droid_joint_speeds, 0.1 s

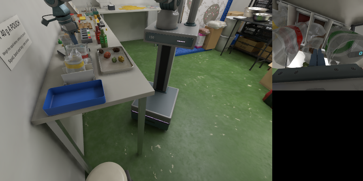R joints 11 71 -64 70 56 79 133, 520 -405 963, -12 6 -99, -40 -92 0, 1. Torso joints 603. Base. Camera 1029 191 1236, -69 -30 -66, -40 92 0

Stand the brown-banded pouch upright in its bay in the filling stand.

[0.00, 0.00, 0.00, 0.00, 0.00, 0.00, 0.00, 0.98, 0.000, 0.000, 0.000, 0.00]
